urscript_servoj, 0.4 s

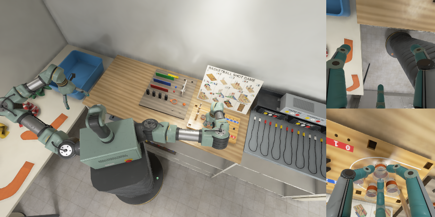R joints 71 120 -98 101 -105 74 93, 119 -665 62, 1 0 -100, 71 71 1, 33, tips 0 -24 146, 21 12 147, -22 12 146. L joints 121 46 -93 115 -105 122 -62, 399 213 329, 0 0 -100, 0 -100 0, 142, tips 0 82 147, 71 -41 147, -71 -41 147. Torso joints 429. Base. Camera -330 -201 1277, 47 -11 -87, -24 -97 0
servoj([1.2315, 2.0906, -1.7151, 1.7638, -1.8363, 1.2996, 1.6316]) # right
rq_move(196) # right
set_thumb([0.000, -0.024, 0.146]) # right
set_index([0.021, 0.012, 0.147]) # right
set_middle([-0.022, 0.012, 0.146]) # right
servoj([2.1044, 0.8102, -1.6224, 1.9989, -1.8294, 2.1305, -1.0894]) # left
rq_move(0) # left
set_thumb([0.000, 0.082, 0.147]) # left
set_index([0.071, -0.041, 0.147]) # left
set_middle([-0.071, -0.041, 0.147]) # left
set_torso([0.429])
set_base([0.000, 0.000, 0.0000])

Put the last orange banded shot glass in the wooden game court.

servoj([1.2316, 2.0905, -1.7163, 1.7646, -1.8373, 1.2985, 1.6332]) # right
rq_move(172) # right
set_thumb([0.000, -0.031, 0.146]) # right
set_index([0.027, 0.015, 0.147]) # right
set_middle([-0.027, 0.015, 0.146]) # right
